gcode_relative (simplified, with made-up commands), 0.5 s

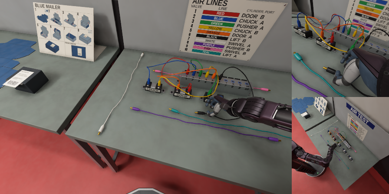R 479 -274 28, 7 43 -90, 99 -16 0, 15, tips 14 20 91, 14 59 92, 6 36 62, -8 34 56, -18 33 50. Base. Head 0 50. Camera 127 -3 535, 64 0 -77, 0 -100 0

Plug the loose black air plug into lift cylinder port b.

G91 G1 X0.2 Y14.9 Z-26.4 A0.2 B-0.2 C7.2 S15.7
